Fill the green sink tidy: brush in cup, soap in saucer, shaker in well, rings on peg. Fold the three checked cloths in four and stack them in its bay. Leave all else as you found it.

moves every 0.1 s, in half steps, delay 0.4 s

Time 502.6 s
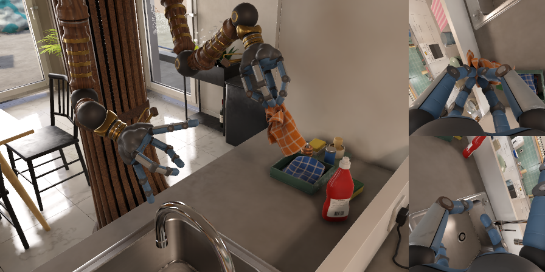C528 R480639456584547473478485404029t500475679i646500657m500524678r357500660e382633569 L551603483525575438415547522009t500514677i513500678m500485677r487500677e484607599

hold
hold
hold
hold
hold
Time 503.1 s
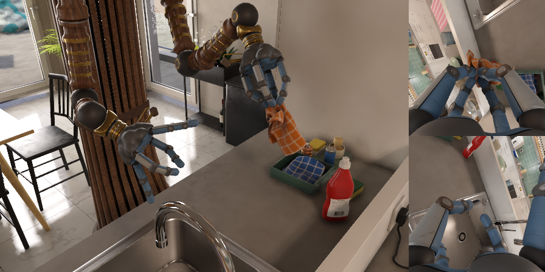C528 R480639456584547473478485404029t500475679i646500657m500524678r357500660e382633569 L551603483525575438415547522009t500514677i513500678m500485677r487500677e484607599

hold
hold
hold
hold
hold
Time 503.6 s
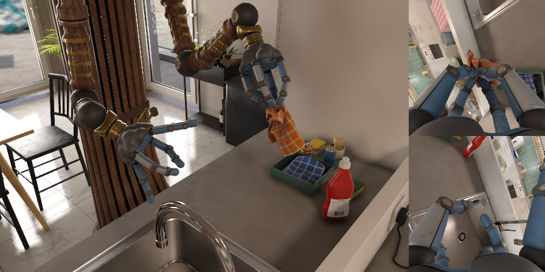C528 R480639456584547473478485404029t500475679i646500657m500524678r357500660e382633569 L551603483525575438415547522009t500514677i513500678m500485677r487500677e484607599

hold
hold
hold
hold
hold
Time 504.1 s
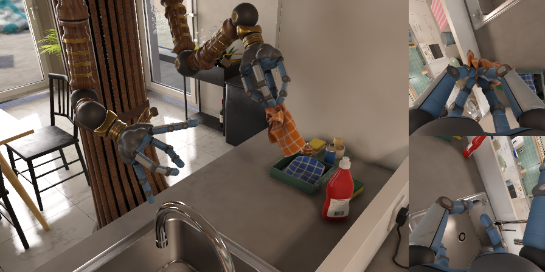C528 R480639456584547473478485404029t500475679i646500657m500524678r357500660e382633569 L551603483525575438415547522009t500514677i513500678m500485677r487500677e484607599

hold
hold
hold
hold
hold
hold
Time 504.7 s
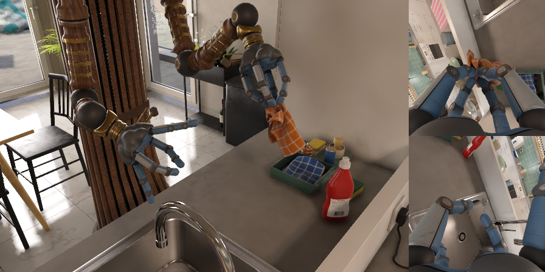C528 R480639456584547473478485404029t500475679i646500657m500524678r357500660e382633569 L551603483525575438415547522009t500514677i513500678m500485677r487500677e484607599

hold
hold
hold
hold
hold
R512488502488492498500
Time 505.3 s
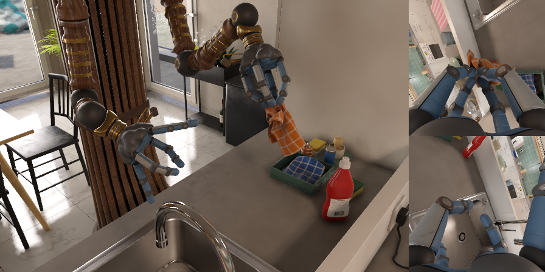C528 R480639456584547473478485404029t500475679i646500657m500524678r357500660e382633569 L551603483525575438415547522009t500514677i513500678m500485677r487500677e484607599

R524476502475484495500
R528472504472482496500
R528474504472482496500
R528474504472482496500
R528472504472482496500
R528474504473480494500
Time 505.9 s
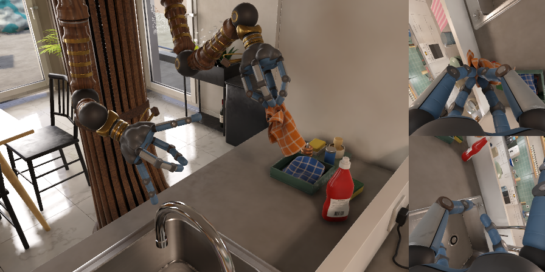C528 R484636456587542475485474405029t500475679i646500657m500524678r357500660e383633568 L551603483525575438415547522009t500514677i513500678m500485677r487500677e484607599

R528474504473480494500
R529472502471482495500
R529474502472482496500
R528474504472482496500
R528474504472482496500
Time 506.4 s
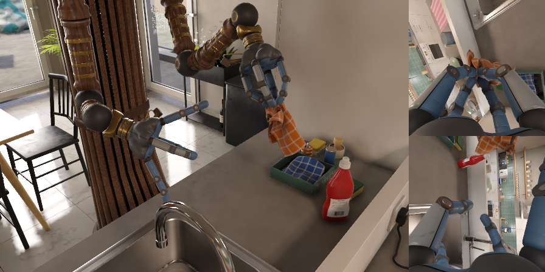C528 R492629457593533481500449414029t500475679i646500657m500524678r357500660e388633564 L551603483525574438415547522009t500514677i513500678m500485677r487500677e484607599

R528472504473482494500
R528472504473482494500
R529474502472482496500
R530474503472482496500
R537478512473484494500
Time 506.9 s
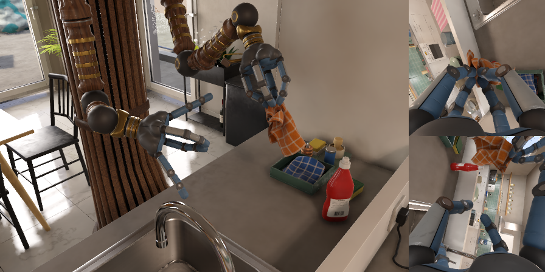C528 R500622457596525490512428432029t500475679i646500657m500524678r357500660e395632559 L551603483525574438415547522009t500514677i513500678m500485677r487500677e484607599

R543482517474488493500
R547484519475488491500
R547482519474488490500
R547484519474488490500
R548484520474488490500
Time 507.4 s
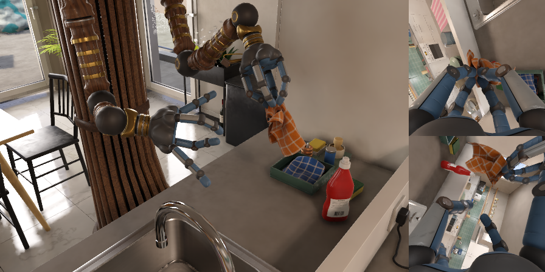C528 R510615458598518501517412456029t500475679i646500657m500524678r357500660e404630552 L551603483525575438415547522009t500514677i513500678m500485677r487500677e484607599

R547484519474488490500
R546484521475488491500
R548484520475490491500
R545484518476490489500
R525488512485494494500
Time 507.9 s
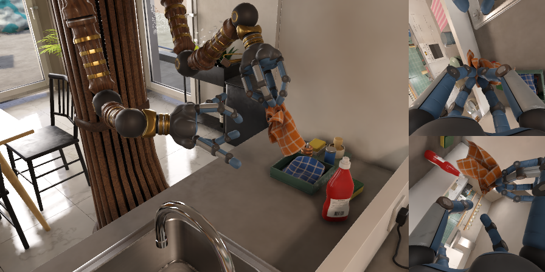C528 R523611463599510509511402482029t500475679i646500657m500524678r357500660e410629549 L551603483525575438415547522009t500514677i513500678m500485677r487500677e484607599

hold
R498498503500500500500
hold
hold
hold
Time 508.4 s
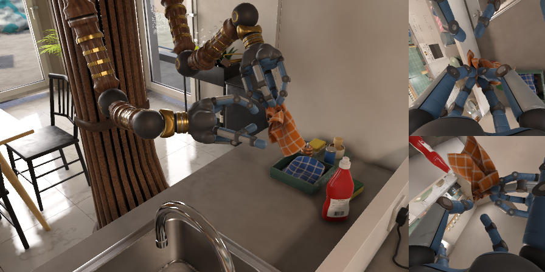C528 R534608466599505516505400501029t500475679i646500657m500524678r357500660e416626546 L551603483525575438415547522009t500514677i513500678m500485677r487500677e484607599

hold
hold
hold
hold
R515500506494498499500
R532502509489496499500
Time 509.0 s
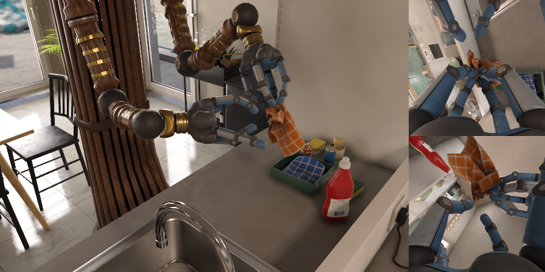C528 R533608466599505516505400501029t500475679i646500657m500524678r357500660e416626546 L551603483525575438415547522009t500514677i513500678m500485677r487500677e484607599

R538502510488494498500
R536502509488494498500
R531502510491498500500
R525498509
R522498510
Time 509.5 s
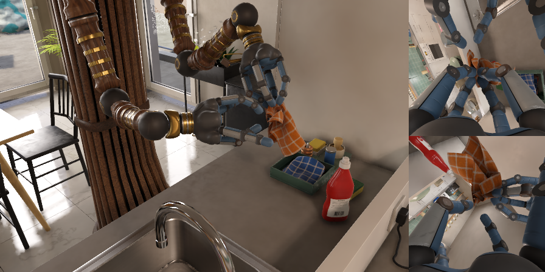C528 R539608467598505519503400508029t500475679i646500657m500524678r357500660e420625544 L551603483525575438415547522009t500514677i513500678m500485677r487500677e484607599

R522498510
R514498508
hold
hold
hold
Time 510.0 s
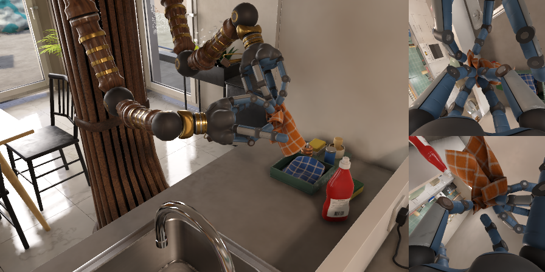C528 R546609469598505520503401512029t500475679i646500657m500524678r357500660e423624543 L551603483525574438415547522009t500514677i513500678m500485677r487500677e484607599

hold
hold
hold
hold
hold
Rt500505500m500496501r497500498
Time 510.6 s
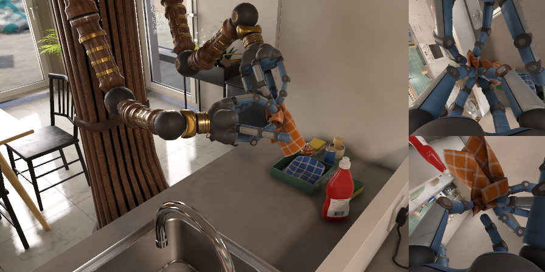C528 R547609469598505519503401511029t500475679i646500657m500524678r357500660e423624543 L551603483525575438415547522009t500514677i513500678m500485677r487500677e484607599

Rt500511500m500490501
Rt500503499i499500500m500496499
Rt500509495i497500503m500486493r504500503
Rt500503500i500500499m500496500r499500499
Rt500506498i499500501m500492497r501500501
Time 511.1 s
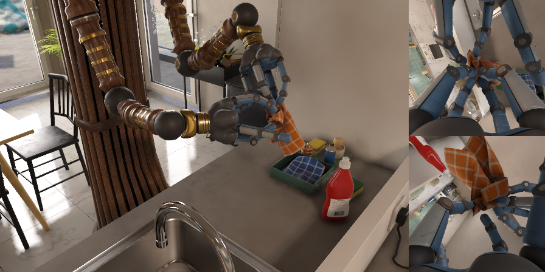C528 R547609469598505519503401511022t500480679i646500657m500521680r355500659e423624543 L551603483525575438415547522009t500514677i513500678m500485677r487500677e484607599

Rt500510495i496500504m500485492r506500505
Rt500517489i494500505m500476483
Rt500513492i492500506m500481487r508500506
Ri492500506r508500506
Rt500512493i492500506m500482488r508500506
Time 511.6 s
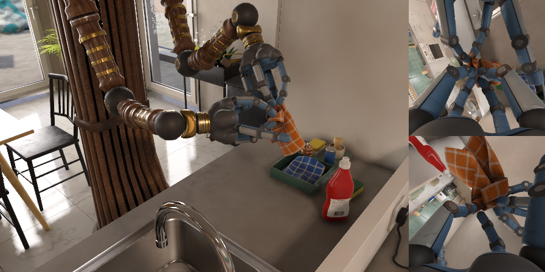C528 R547609469598505519503401511000t500489676i641500662m500509675r357500660e423624543 L551603483525575438415547522009t500514677i513500678m500485677r487500677e484607599

Rt500511493i492500505r508500505
Ri495500503m500483488r508500505
Rt500510493m500484489r508500505
Rt500510494i496500502m500485490r509500505
Rt500509494i495500503
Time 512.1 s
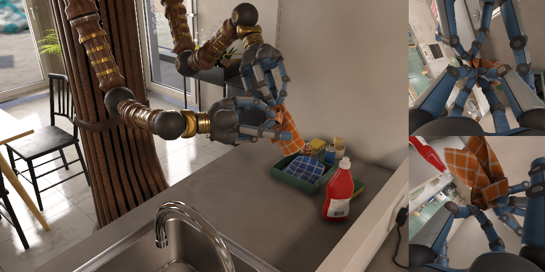C528 R547609469598505519503401511000t500491675i632500669m500508675r368500669e423624543 L551603483525575438415547522009t500514677i513500678m500485677r487500677e484607599

Ri495500503
Rt500512492i496500502m500481487r504500501
Rt500513492m500480486r504500501
Ri498500501r503500501
Ri498500501
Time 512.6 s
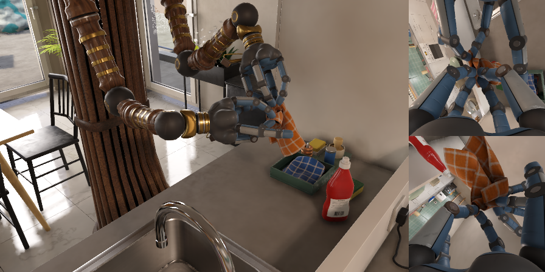C528 R547609469598505519503401511000t500490675i623500674m500508675r380500675e423624543 L551603483525575438415547522009t500514677i513500678m500485677r487500677e484607599

Ri497500501
Ri498500501
Ri498500501
Ri498500501 L500496504t500485490i475500483m500525484r523500485
L502494508t500492494i486500490m500514491r512500491
Ri499500500 Lt500503499i501500498m500500498r498499499
Ri499500500 L502498505t500508502i509500501m500492502r490499502
Ri499500500 Lt500509502i510499502m500491502r489499503
Li509499503m500492503
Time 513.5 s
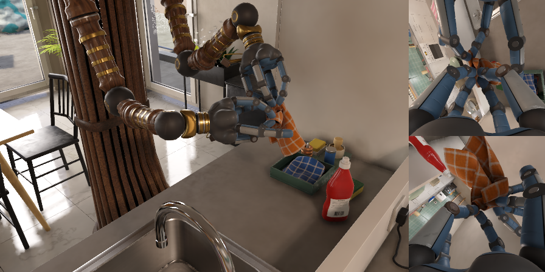C528 R547609469598505519503401511000t500491675i618500677m500508675r384500677e423624543 L551602483525575438415547522009t500514677i513500678m500485677r487501677e484607599

Lt500502501i504500501m500497501r497500501
Li501500500
Lt500499500
Li499500500m500501500
hold
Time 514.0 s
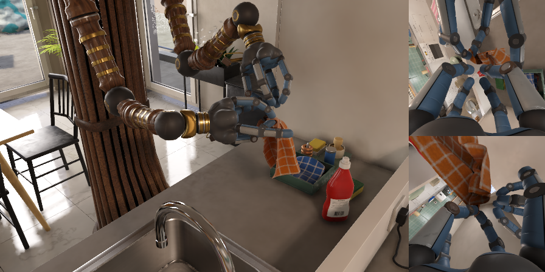C528 R547609469598505519503401511000t500491675i615500677m500508675r384500677e423624543 L552602484525574438415547522027t500523679i522500679m500477679r477500679e484607599

hold
hold
hold
hold
hold
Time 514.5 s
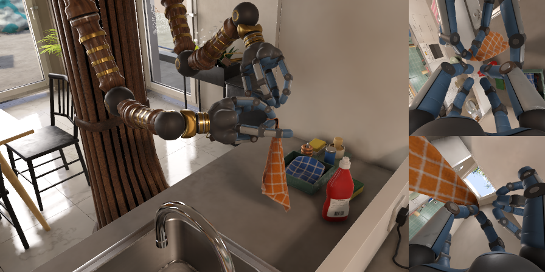C528 R547609469598505519503401511000t500491675i615500677m500508675r384500677e423624543 L552602484525574438415547522026t500523679i523500679m500477679r477500679e484607599

L502482517
L505468528
L505464532
L508466534
R496492500 L527474547
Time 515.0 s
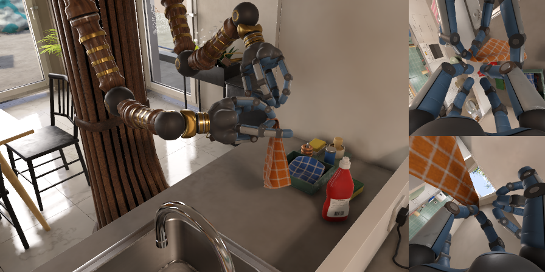C528 R547609469598505519503401511000t500491675i615500677m500508675r384500677e423624543 L552602484525575438415547522026t500523679i523500679m500477679r477500679e485607600

R493484496 L545482564
R492480493 L552484570
R493480496502502501500 L550486567499500502500
R485474503504512509500 L541502553494502506500
R478470511505522516500 L533516539491504509500
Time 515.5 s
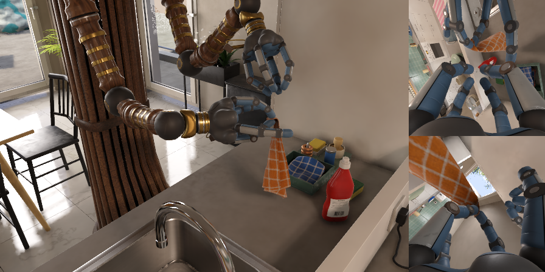C528 R547608469598505520503401511000t500491675i615500677m500508675r384500677e423624543 L555594493525574438415547522026t500523679i523500679m500477679r477500679e487607600

R476466514506526517500 L529522534488506509500
R476464514508528518500 L529524534487506511500
R477466512507528520500 L530524533489506512500
R478466511507526520500 L533524532490506510500
R478468511508526518500 L531526531488506509500
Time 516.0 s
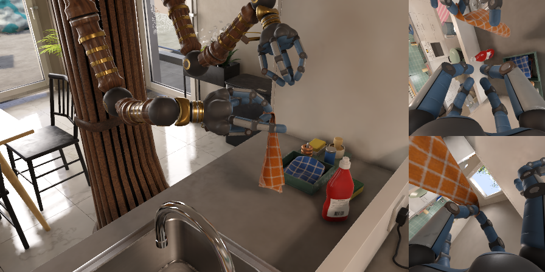C528 R543602468599513508513401507000t500491675i615500677m500508675r384500677e419626547 L568594508520572434413544522026t500523679i522500679m500477679r477500679e493611608

R479466513508528518500 L528526532487504511500
R479466513507528520500 L528524532489504512500
R480468512508524518500 L528522532490506510500
R489480508505514512500t500513492 L518512521493504505500
R497492505m500480486
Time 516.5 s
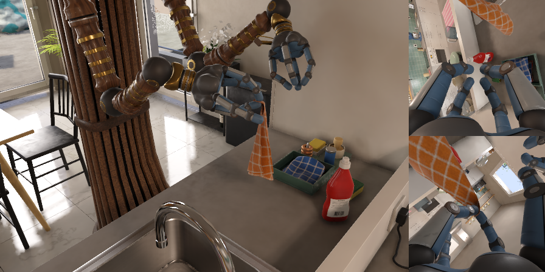C528 R537594469595529487529404495000t500491675i615500677m500508675r384500677e417627551 L575601516510567426410538522026t500523679i522500679m500477679r477500679e495613613

hold
R499500502500500500500t500513491 L496498503500500500500
Rm500479485
hold
hold
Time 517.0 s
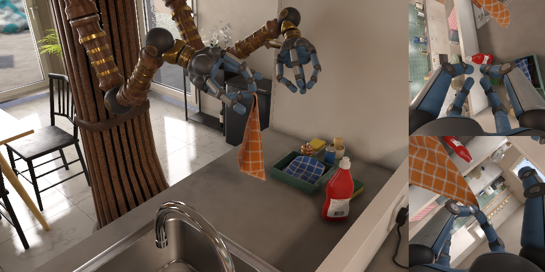C528 R532589470587542473539409484000t500492675i615500677m500508675r384500677e420626551 L581605521503561421408533522026t500523679i522500679m500477679r477500679e497614616

Lt500501500i501500500m500499500
Lt500513504i517500506m500487504r483500506
R498498503 Lt500540509i560500508m500459508r447500509
Lt500558506i592500496m500435505r408500496
Lt500561499i595500480m500432498r405500480
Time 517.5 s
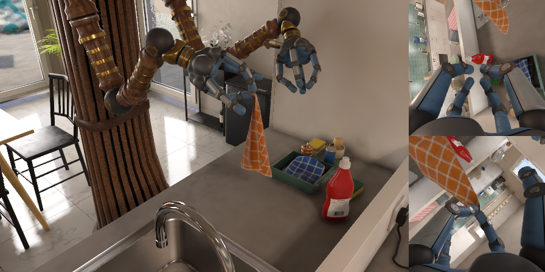C528 R532589470586542473539409484000t500491676i615500677m500508675r384500677e420626551 L581605521503561421408533522026t500523679i522500679m500477679r477500679e497614616

Lt500548492i561500477m500449492
Lt500529492i529500484m500472492r469500483
Lt500514495i514500490r486500490
Li513500490r488500490
Lt500501500
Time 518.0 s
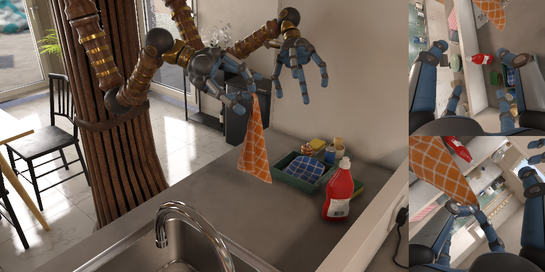C528 R532589470587542473539409484000t500491676i615500677m500507674r384500677e420626551 L581605521503561421408533522143t500581687i608500681m500418687r394500682e497614616

hold
hold
hold
hold
hold
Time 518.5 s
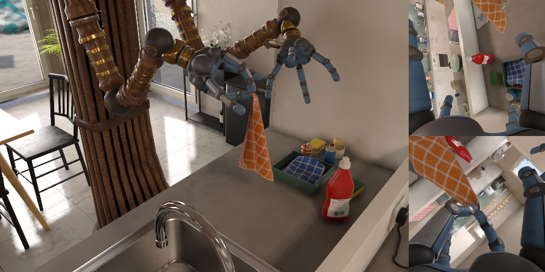C528 R532589470587542473539409484000t500491676i615500677m500507674r384500677e420626551 L581605521503561421408533522195t500610679i645500658m500390679r355500659e497614616

hold
hold
hold
hold
hold
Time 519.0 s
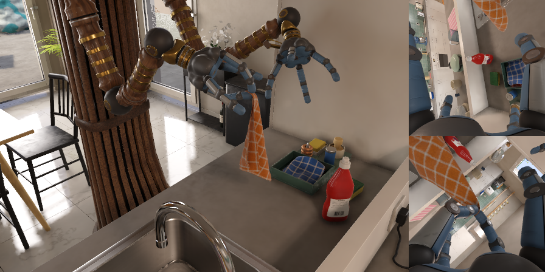C528 R532589470587542473539409484000t500491676i615500677m500507674r384500677e420626551 L581605521503561421408533522195t500610679i646500658m500390679r354500657e497614616

hold
hold
hold
hold
hold
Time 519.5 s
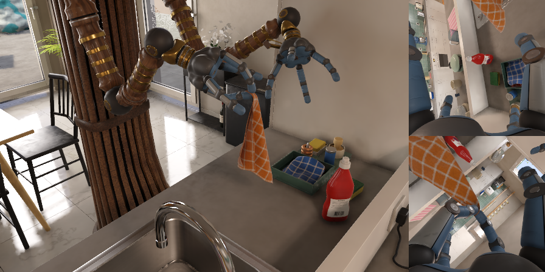C528 R532589470587542473539409484000t500491676i615500677m500507674r384500677e420626551 L581605521503561421408533522195t500610679i646500658m500390679r354500657e497614616

hold
hold
hold
hold
hold
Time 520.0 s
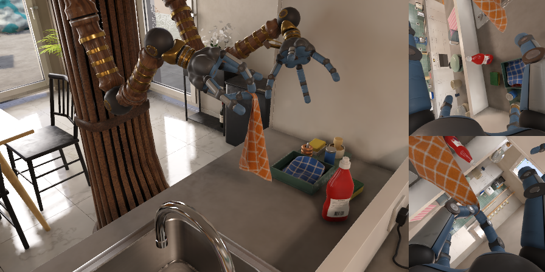C528 R532589470587542473539409484000t500491676i615500677m500507674r384500677e420626551 L581605521503561421408533522195t500610679i646500658m500390679r354500657e497614616

hold
hold
hold
hold
hold
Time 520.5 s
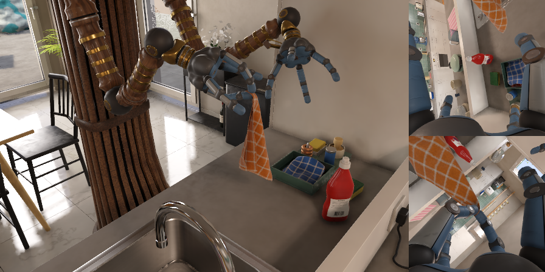C528 R532589470587542473539409484000t500491676i615500677m500507674r384500677e420626551 L581605521503561421408533522195t500610679i646500658m500390679r354500657e497614616

hold
hold
hold
hold
hold
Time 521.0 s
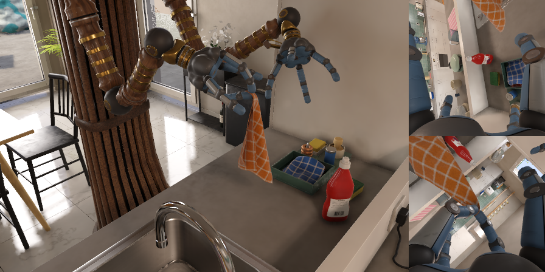C528 R532589470587542473539409484000t500491676i615500677m500507674r384500677e420626551 L581605521503561421408533522195t500610679i646500658m500390679r354500657e497614616

hold
hold
hold
hold
hold
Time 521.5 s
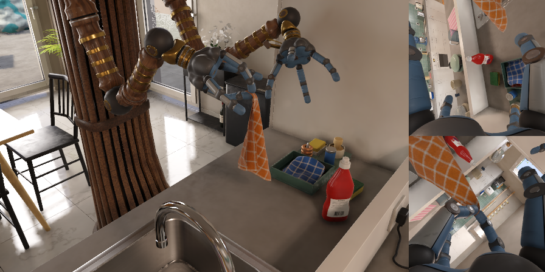C528 R532589470587542473539409484000t500491676i615500677m500507674r384500677e420626551 L581605521503561421408533522195t500610679i646500658m500390679r354500657e497614616

hold
hold
hold
hold
hold
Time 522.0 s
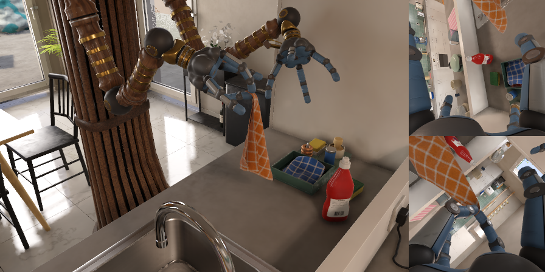C528 R532589470587542473539409484000t500491676i615500677m500507674r384500677e420626551 L581605521503561421408533522195t500610679i646500658m500390679r354500657e497614616

hold
hold
hold
hold
hold
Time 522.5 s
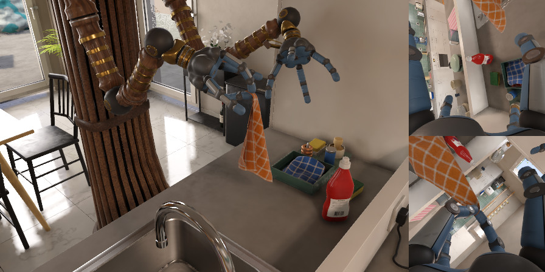C528 R532589470587542473539409484000t500491676i615500677m500507674r384500677e420626551 L581605521503561421408533522195t500610679i646500658m500390679r354500657e497614616

R501498503500508504500 L492510502496498503500t500496500m500504500
R503498504501516510500 L485520503492498507500t500490500m500510500
R503498504502518513500m500480486 L482522504490496506500t500489500m500512500
R503498504501518514500 L482520504490496506500t500490500m500511500
R503498504499520513500 L482522504490498506500t500493500m500511500
R503500504499520513500 L483522502490498506500t500495500m500511500
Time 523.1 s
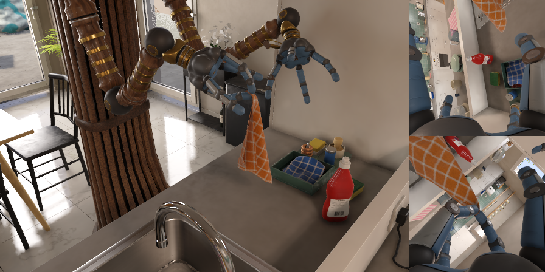C528 R532589470585543471540410483000t500491676i615500677m500507674r384500677e421626551 L580606521503561421408533522195t500609679i646500658m500391679r354500657e496615617

R503500504501518514500 L481522501492496507500t500495499m500512500
R503498502502518513500 L480522503492496507500t500494499m500512500
R503500502502518513500 L483522502489496508500t500493500m500512500
R503500502501518514500e538484505 L483522502490498506500t500492500m500512500
R503500502501518514500 L480522503490498506500t500492500m500512500
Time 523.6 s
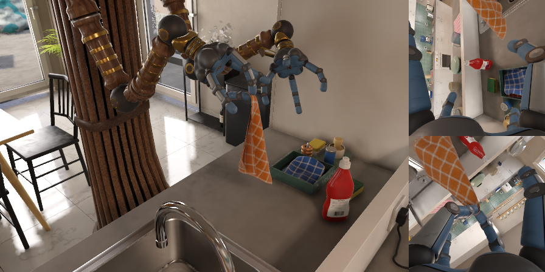C528 R532590469573553457547415474000t500491676i615500677m500507674r384500677e427624552 L575612520502553415406529516164t500594680i646500658m500410679r354500657e490620623

R503498502500518512500 L480522503490496506500t500492500m500512500
R502500501500518512500 L482522504490496506500t500491500m500512500
R503498504501518514500 L481520501490498506500t500491500m500512500
R503500502501518514500 L481524501490498506500t500491500m500512500
R503500502502520513500 L483522502490496506500t500490500m500512500
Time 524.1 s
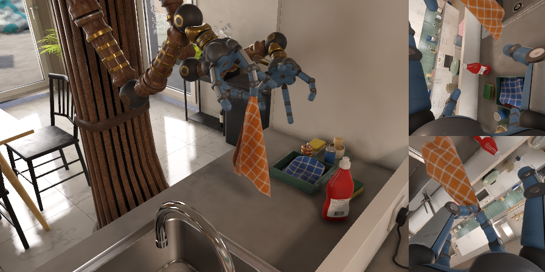C528 R533591469556563446552423463000t500491676i615500677m500507674r384500677e437620553 L569619520501545411403523510132t500581679i646500658m500430679r354500657e483625632

R503500502502518513500 L482522504492496507500t500488500m500512500
R503498502501518514500 L480522503490496506500t500488500m500512500
R502500501501518514500 L480522503490496506500t500488500m500512500
R502500501500518512500 L480522503490498506500t500488500m500513500
R503500502500518512500 L481520501490498506500t500488500m500513500
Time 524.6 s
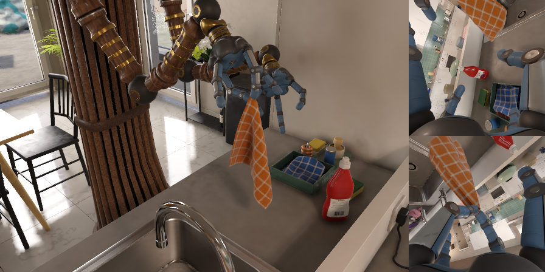C528 R533591468537570439553430453000t500491676i615500677m501507674r384500677e446615553 L565625519502537407402518505100t500567679i646500658m500447679r354500657e478628640

R504500500502518513500 L481522501490496506500t500488500m500513500
R503498499502518513500 L481522501490496506500t500488500m500511500
R502500501500516512500 L483522502492498507500t500488500m500506499
R501498503501510507500 L487510502494498503500t500488500m500504499
Lt500488500
